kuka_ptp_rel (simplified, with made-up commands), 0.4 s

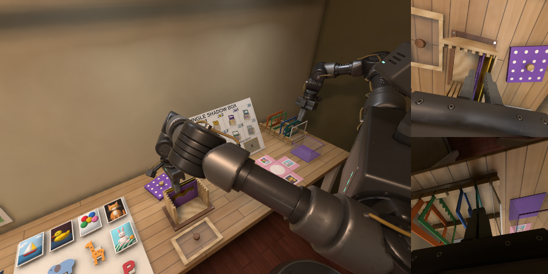R joints -12 106 -5 92 -63 30 31, 385 -615 109, 12 27 -95, -93 37 -1, 1. L joints 110 11 -129 66 -66 32 33, 646 201 121, 0 1 -100, 92 -38 0, 18. Torso joints 661. Base. Camera 202 577 721, 50 -67 -55, -82 -57 -5

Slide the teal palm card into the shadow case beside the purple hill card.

R: PTP_REL {A1 2.84, A2 4.30, A3 0.31, A4 -0.78, A5 -3.55, A6 5.08, A7 -0.14}
R: GRIP(0.4)
L: PTP_REL {A1 4.58, A2 1.60, A3 2.41, A4 2.72, A5 -2.30, A6 0.91, A7 0.77}
